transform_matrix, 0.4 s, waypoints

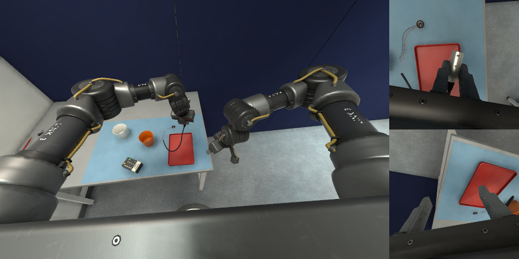R 424 -129 1019, 27 15 -95, -51 86 0, 82. L 595 15 1019, 30 -8 -95, -26 -97 0, 17. Base. Camera 124 -6 1588, 59 -4 -81, -6 -100 0
right matrix: -0.818 -0.509 0.268 0.424 -0.485 0.861 0.154 -0.129 -0.309 -0.004 -0.951 1.019; gripper: 0.082
left matrix: 0.918 -0.258 0.300 0.595 -0.245 -0.966 -0.079 0.015 0.310 -0.001 -0.951 1.019; gripper: 0.017
base: 0.000 0.000 0.000

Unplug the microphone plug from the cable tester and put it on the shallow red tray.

right matrix: -0.818 -0.509 0.268 0.424 -0.485 0.861 0.152 -0.127 -0.308 -0.005 -0.951 1.020
left matrix: 0.918 -0.257 0.300 0.595 -0.245 -0.966 -0.080 0.017 0.311 0.000 -0.951 1.019; gripper: 0.000
base: 0.000 0.000 -0.108
